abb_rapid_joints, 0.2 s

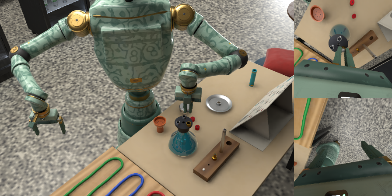R joints 51 68 -59 105 104 -101 64, 415 -390 213, 0 0 -100, 0 -100 0, 110. L joints 48 52 -53 127 113 -130 -84, 362 237 252, 1 1 -100, 22 97 1, 11. Torso joints 387. Base. Camera 1341 94 1213, -75 -3 -67, 1 100 -6
T_ROB_R: MoveAbsJ [50.7,68.1,-58.8,104.6,103.9,-101.0,64.2], vmax, fine, tool0;
T_ROB_R: g_MoveTo 110.0;
T_ROB_L: MoveAbsJ [48.3,52.3,-53.5,126.5,112.9,-129.8,-83.6], vmax, fine, tool0;
T_ROB_L: g_MoveTo 11.0;
Set_torso [387.4];
Set_base [0.0,0.0,0.0];

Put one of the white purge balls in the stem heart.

T_ROB_R: MoveAbsJ [50.8,68.2,-58.8,104.7,104.0,-101.0,64.3], vmax, fine, tool0;
T_ROB_L: MoveAbsJ [44.0,51.2,-54.2,128.6,108.5,-128.5,-82.2], vmax, fine, tool0;
T_ROB_L: g_MoveTo 9.6;
